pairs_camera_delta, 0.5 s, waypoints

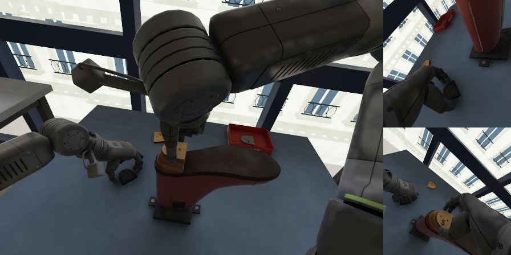R -34 38 358, -11 78 61, 10 -61 79, 45, tips 14 15 124, 24 74 126, 6 76 125, -10 43 56, -22 42 51. L -200 141 543, -11 78 62, -73 36 -59, 53, tips 15 -13 124, 24 -80 125, 6 -81 125, -10 -40 66, -21 -39 59. Base. Camera 483, 11 -78 -62

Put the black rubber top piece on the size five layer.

R: position x=+0 y=+0 z=+0 rotation rx=+0.1 ry=-0.1 rz=+0.0 grip=+9 thumb thumb_x=+1 thumb_y=-3 thumb_z=+0 index index_x=+0 index_y=+8 index_z=+0 middle middle_x=+0 middle_y=+5 middle_z=+0 ring ring_x=+0 ring_y=-3 ring_z=+8 little little_x=+1 little_y=-2 little_z=+6 | L: position x=-1 y=+3 z=+2 rotation rx=+0.1 ry=-0.1 rz=+0.0 grip=-10 thumb thumb_x=+0 thumb_y=-5 thumb_z=+0 index index_x=+0 index_y=+5 index_z=+0 middle middle_x=+0 middle_y=+5 middle_z=+0 ring ring_x=+0 ring_y=+0 ring_z=-1 little little_x=+0 little_y=+0 little_z=+0 | base forward=+0 left=+0 turn_left=+0.0
